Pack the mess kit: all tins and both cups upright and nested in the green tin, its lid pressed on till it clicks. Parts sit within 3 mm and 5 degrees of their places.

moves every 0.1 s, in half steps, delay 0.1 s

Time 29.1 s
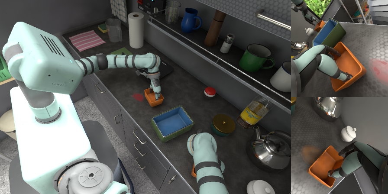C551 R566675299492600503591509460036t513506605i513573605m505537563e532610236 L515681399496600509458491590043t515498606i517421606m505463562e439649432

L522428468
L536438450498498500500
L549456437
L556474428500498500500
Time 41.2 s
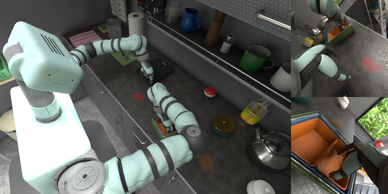C551 R527684351498600508543508410037t509504604i518571606m505537563e535616302 L504663413494600506431491572036t513494605i513428605m505463562e424638443

hold
Rt501500500
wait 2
R500480498 L495498506500492500500t500499500
R500458498 L490500515500484500500
R499434494 L485500525500474500500
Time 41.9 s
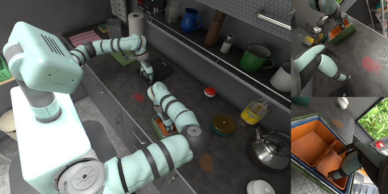C551 R527681351498600508543508410038t511503605i518571606m505537563e535615302 L503663414493600506428491569036t513494605i513428605m505463562e423638443

R502418486 L482502532500466500500
R512424465 L482502536500464498500
R521438438 L482502536500464498500
R529456419 L482504534500462500500
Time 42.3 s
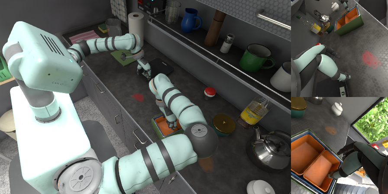C551 R529666346498600509543509410038t511503605i518571606m505537563e536603297 L500664422493600504413492548035t513493605i513428605m505463562e415637445

R534472409e514482411 L482504534500462500500
R537482405 L482502536500462498500
R537488403 L482502536500462498500
R535492403 L480502536500462500500
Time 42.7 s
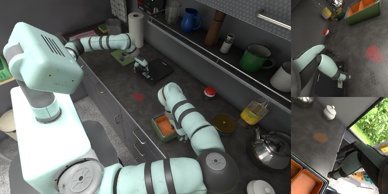C551 R537660326498600509543509410038t511503605i518571606m505537563e538598277 L496666430493600501402493521035t513493605i513428605m505463562e406635446

R535496403 L480504536500464500500
R535500403 L482504538502464498500
R535502405 L482502538502462498500
R532504413 L482502536500462500500
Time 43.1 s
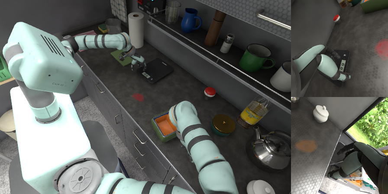C551 R544660305498600509543509410038t511503605i518571606m505537563e535595254 L492667439494600499400494493035t513493605i513428605m505463562e399632447

R526508424 L480504536500462500500
R517510452 L480504538502462498500e484498498
R509508477 L482504538502464498500
R501504492 L482504538502464500500
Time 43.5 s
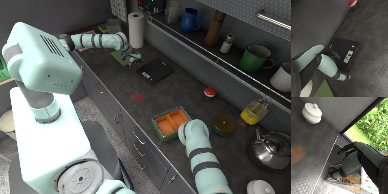C551 R550662292498600509543509410038t511503605i518571606m505537563e530596240 L488669447495600497407495464035t513493605i513428605m505463562e395630446

R498500498 L480504538500462500500
L480504538500462498500
L480502536502462498500
L480502536502464500500
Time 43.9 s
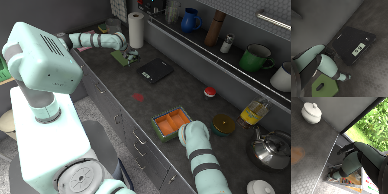C551 R550663291498600508543508410038t511503605i518571606m505537563e530596239 L484670456497600496421495439035t513493605i513428605m505463562e392629446

L482504536502464500500
L482504538502462500500
L482502536502462500500
L482502536502462500500
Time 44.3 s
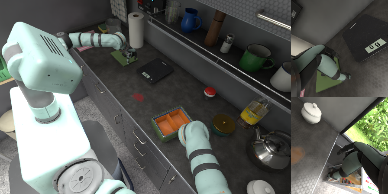C551 R550663291498600508543508410038t511503605i518571606m505537563e530596239 L480672465498600496442496419035t513493605i513428605m505463562e392628446

L480504536502462500500
L480504536502464498500
L480504536502464498500
L480504536502462500500
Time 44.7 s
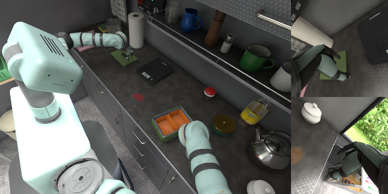C551 R550663291498600508543508410038t511503605i518571606m505537563e530596239 L476673473500600497467497406035t513493605i513428605m505463562e393628446

L482504536502462500500
L482504536502462500500
L482504536502464500500
L482504536502464500500
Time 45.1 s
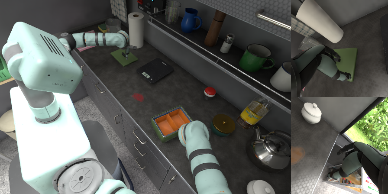C551 R550663291498600508543508410038t511503605i518571606m505537563e530596239 L473675482500600497496497400035t513493605i513428605m505463562e396629447

L480506536502462500500
L480506536502462500500
L480504536502462502500
L482504536502464502500
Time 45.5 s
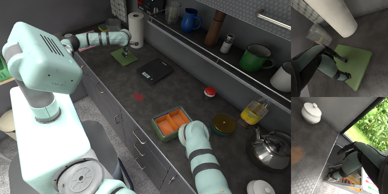C551 R550663291498600508543508410038t511503605i518571606m505537563e530596239 L468677491501600498525498403035t513493605i513428605m505463562e400630447

L482506536502464500500
L482508534502462500500
L482508532502464500500
L485508525502472500500
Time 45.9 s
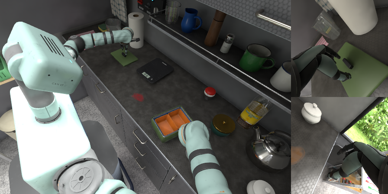C551 R550663291498600508543508410038t511503605i518571606m505537563e530596239 L465679499500600499551499414035t513493605i513428605m505463562e407632447

L490508515502480500500
L495502506502490500500
L498498500
hold
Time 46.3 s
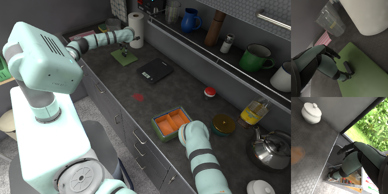C551 R550663291498600508543508410038t511503605i518571606m505537563e530596239 L463681502500600500561499421035t513493605i513428605m505463562e412633446

hold
L498496498
hold
R498498500 L498496500
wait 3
L498506496
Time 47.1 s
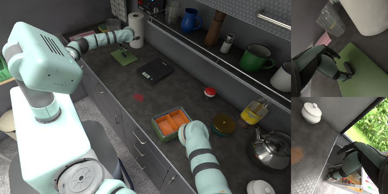C551 R550663292498600508543508410038t511503605i518571606m505537563e530596239 L463681503500600500561499421035t513493605i513428605m505463562e412633446

L499516494502500502500
L498524496
L498528498
L498522498
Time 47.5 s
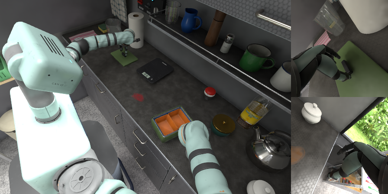C551 R550663292498600508543508410038t511503605i518571606m505537563e530596239 L463684502499600500561501421035t513493605i513428605m505463562e412635446

L498512498
hold
hold
Lt500499500i500503500
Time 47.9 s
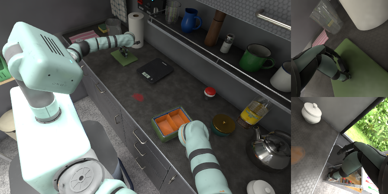C551 R550663291498600508543508410038t511503605i518571606m505537563e530596239 L463688502500600500561501421035t513493605i513428605m505463562e413637445

Lt500496500i500506500
hold
Li500505500
Lt500497500i500505500
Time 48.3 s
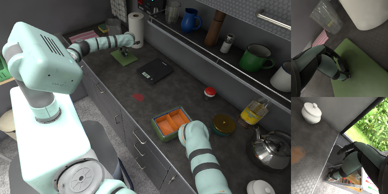C551 R550663291498600508543508410038t511503605i518571606m505537563e530596239 L463688502500600500561501421030t513491605i513433605m505463562e413637445

Lt500496500i500505500
Li500505500
Lt500501500i500501500
L498498498t500496500i501504500
Lt500492499i501508499m500500497
Lt500490499i501510499
Lt500489499i501511498
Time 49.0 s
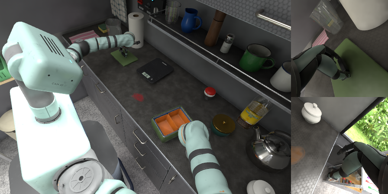C551 R550663291498600508543508410038t511503605i518571606m505537563e530596239 L463688502499600500561501421027t513489605i513437605m505463561e413637445

Li501511498m500500497
hold
Lm500500497
L498496498
L498486498m500500497
L498472496500502500500
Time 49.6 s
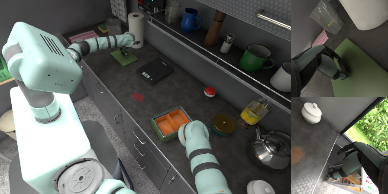C551 R550663292498600508543508410038t511503605i518571606m505537563e530596239 L463688502499600500561501421026t513489605i513437605m505463556e413637445

L503454488500510500500
L511442475500518500500t501489499m500499498
L522438450500524500500
L534442425500528500500
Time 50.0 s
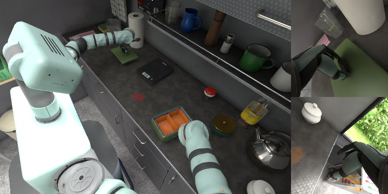C551 R550663292498600508543508410038t511503605i518571606m505537563e530596239 L465678498499600500553501415026t513489605i513437605m505463554e410633446

R500498498 L544454410500532500500
L547466405498532500500
L549476401498532500500
L549482401498534500500
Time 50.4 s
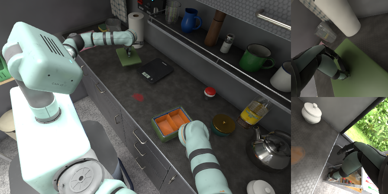C551 R550663292498600508543508410038t511503605i518571606m505537563e530596239 L475670479500600501532501405027t513489605i513437605m505462553e407629447

L549486399498534500500
L550490397498532500500
L549492399498532500500
L549496399498534500500
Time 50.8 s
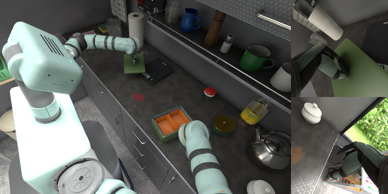C551 R550663292498600508543508410038t511503605i518571606m505537563e530596239 L486668457500600501507501400027t513489605i513437605m505462553e412628447

L550498397498534500500e552518488
L549496399498532500500e558520484
L547496399498532500500e560514482
L547496399500534500500e562498481
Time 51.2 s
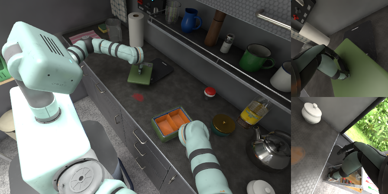C551 R550663292498600508543508410038t511503605i518571606m505537563e530596239 L497668435499600501482500402027t513489605i513437605m505462553e423631444

L549496401500534498500e563496477
L547496401498532498500e564508471
L547496401498532500500e564518465
L547496401498534500500e565520459
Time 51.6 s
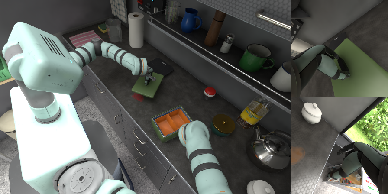C551 R550663291498600508543508410038t511503605i518571606m505537563e530596239 L508668413500600501458501409027t513489605i513437605m505462553e437631439

L547496401498534500500e563522455
L547496403500532498500e562524448
L545496402498532498500e558526444
L545496402498532500500e555526440
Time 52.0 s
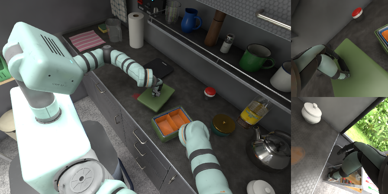C551 R550663291498600508543508410038t511503605i518571606m505537563e530596239 L519668391500600501436501423027t513489605i513437605m505462553e452634429

L547496403498532500500
L547496403498534498500
L545498402500534498500
L542500408500532498500
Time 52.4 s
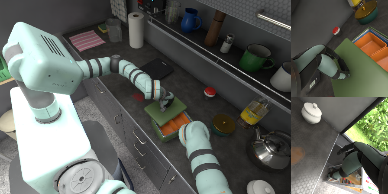C551 R550663291498600508543508410038t511503605i518571606m505537563e530596239 L530668369499600501419500442027t513489605i513437605m505462553e464638415

L532500431498524498500
L519500458498514498500
L508500483498506498500
hold
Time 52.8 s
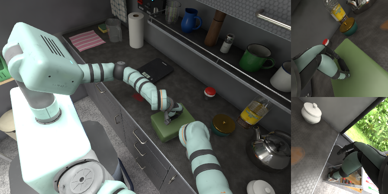C551 R550663291498600508543509410038t511503605i518571606m505537563e530596239 L536669355500600501411500455027t513489605i513437605m505462553e470640404

hold
hold
hold
hold
L496496502
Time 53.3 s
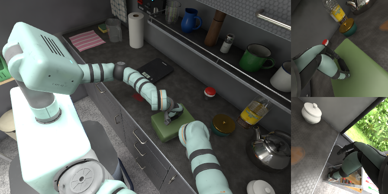C551 R550663291498600508543509410038t511503605i518571606m505537563e530596239 L537669356500600500411500455027t513489605i513437605m505462553e470640403

L496496504
hold
hold
hold
hold
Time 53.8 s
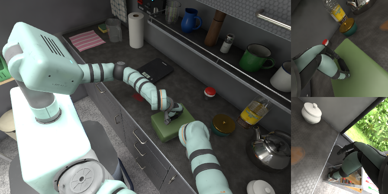C551 R550663291498600508543509410038t511503605i518571606m505537563e530596239 L537669356500600500411500455027t513489605i513437605m505462553e470640404

L496498502500502500500
L496502502
L496504502502500498500
L496506500
L496508500
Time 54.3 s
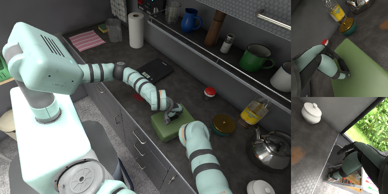C551 R550663291498600508543509410038t511503605i518571606m505537563e530596239 L536670356501600501411501455027t513489605i513437605m505462553e470641404

L496508500
L498506502
L498502500t502489499
L496500500
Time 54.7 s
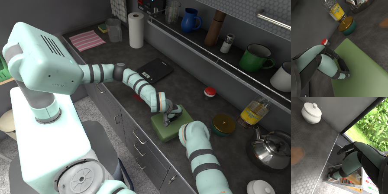C551 R550663291498600508543509410038t511503605i518571606m505537563e530596239 L536673356501600501411501455027t513489605i513437605m505462553e469642404

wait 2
L498506500
L498514500
L496522500
L498526500t500490499
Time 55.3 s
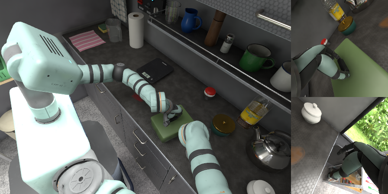C551 R550663291498600508543508410038t511503605i518571606m505537563e530596239 L536673356501600501410501455027t513489605i513437605m505462553e469642404

L498528502
L498530502
hold
hold
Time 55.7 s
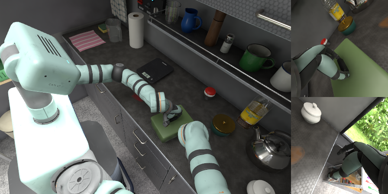C551 R549663291498600508543508410038t511503605i518571606m505537563e530596240 L536673356501600501411501455026t512489604i512437605m505462553e469643404

L498522502
L498512500
L498502500
L498492500
L496492500
